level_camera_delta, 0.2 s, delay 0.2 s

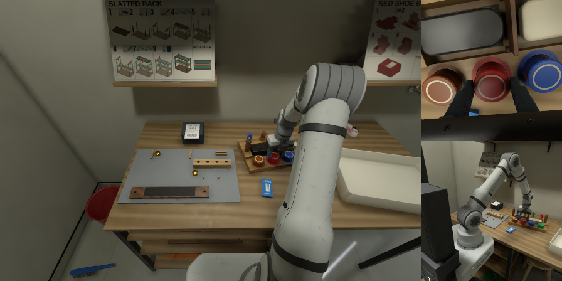R 308 662 583, 0 100 0, 99 1 13, 51. Base. Head 0 44. Camera 733, 0 69 72, 100 0 0

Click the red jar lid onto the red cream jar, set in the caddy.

R500506500500500500489
